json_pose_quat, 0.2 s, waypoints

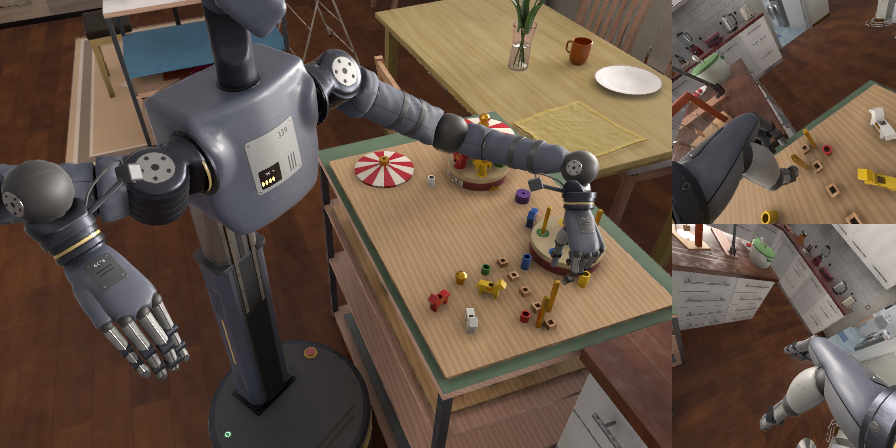R 304 -409 1329, 0 0 -100, 100 0 0, 96, tips 15 -12 123, 21 106 124, 4 106 125, -13 107 122, -28 104 102. L 600 340 1005, -11 -13 -98, -77 64 0, 22, tips 15 -21 125, 15 -73 125, 6 -44 74, -9 -41 66, -21 -39 60. Base. Camera 796 -569 1903, -51 54 -67, 76 65 -5
{"right": {"position": [0.304, -0.409, 1.329], "rotation": [0.000, 0.707, 0.707, 0.000], "gripper": 0.096, "thumb": [0.015, -0.012, 0.123], "index": [0.021, 0.106, 0.124], "middle": [0.004, 0.106, 0.125], "ring": [-0.013, 0.107, 0.122], "little": [-0.028, 0.104, 0.102]}, "left": {"position": [0.600, 0.340, 1.005], "rotation": [0.079, 0.422, -0.903, 0.036], "gripper": 0.022, "thumb": [0.015, -0.021, 0.125], "index": [0.015, -0.073, 0.125], "middle": [0.006, -0.044, 0.074], "ring": [-0.009, -0.041, 0.066], "little": [-0.021, -0.039, 0.060]}, "base": [0.000, 0.000, 0.000]}

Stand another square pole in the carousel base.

{"right": {"position": [0.304, -0.408, 1.329]}, "left": {"position": [0.602, 0.338, 0.996], "rotation": [0.080, 0.394, -0.915, 0.033], "ring": [-0.010, -0.041, 0.065], "little": [-0.021, -0.039, 0.059]}, "base": [0.000, 0.000, 0.001]}
